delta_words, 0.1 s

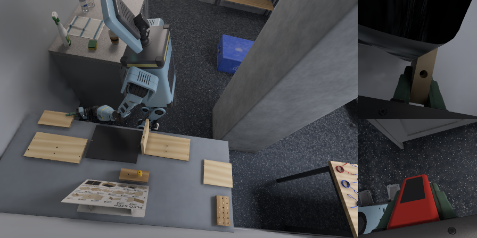R -158 1509 1247, -26 97 2, 10 1 100, 42. L -684 1290 670, -95 -1 -32, 0 -100 1, 18. Base. Camera 2058, 13 87 48, 99 -15 0

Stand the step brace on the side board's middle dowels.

R up 1 close 10 L up 4 tipaway 0 close 18
